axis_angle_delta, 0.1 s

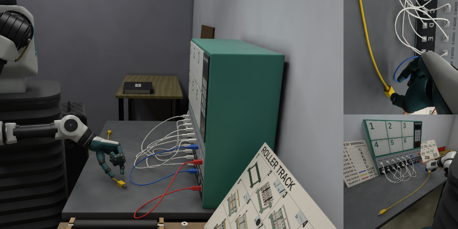R 312 -324 859, 26 -60 -76, 92 40 0, 13, tips 15 27 125, 15 66 126, 6 44 75, -10 40 66, -22 39 60. Base. Camera 142 -1390 1386, 31 91 -28, 95 -32 2

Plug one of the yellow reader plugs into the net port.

position: 0.1 -0.5 -0.3; rotation: 0.09 -0.06 -0.99 0.5; gripper: 1.3; thumb: 0.0 0.0 0.0; index: 0.0 0.0 0.0; middle: 0.0 0.0 0.0; ring: 0.0 0.0 0.0; little: 0.0 0.0 0.0
base: 0.0 0.0 0.0
